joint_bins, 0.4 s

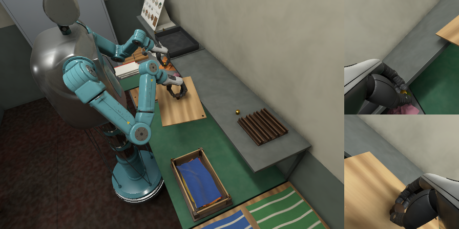R joints 23 31 -29 136 13 -109 50, 396 -208 382, 2 -1 -100, 98 -19 2, 18, tips 15 30 124, 21 63 125, 4 63 125. L joints 32 18 -41 122 10 -102 43, 437 102 374, 4 0 -100, -100 6 -4, 9, tips 15 -37 126, 20 -61 125, 3 -62 126. Torso joints 527. Base. Camera 171 -943 1064, 16 66 -73, 92 -36 -12

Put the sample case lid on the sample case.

126 130 130 129 130 130 128 8 128 128 128 128 128 128 128 128 128 129 126 126 128 126 126 129 0 128 128 128 128 128 128 128 128 128 128 126 119 129
